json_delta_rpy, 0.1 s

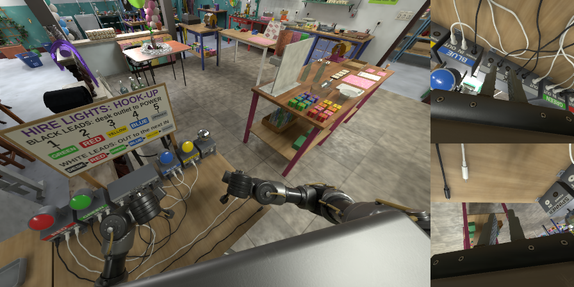R 429 -173 143, 53 -16 -84, 55 82 19, 21. L 419 194 145, 53 17 -83, -55 82 -18, 21. Base. Camera 127 -17 769, 65 -14 -75, -21 -98 0

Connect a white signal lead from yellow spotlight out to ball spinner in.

{"right": {"position": {"x": -0.9, "y": -0.1, "z": -1.2}}, "left": {"position": {"x": -5.1, "y": 3.7, "z": -1.0}, "rotation": {"roll": 0.0, "pitch": 0.0, "yaw": 1.0}}}
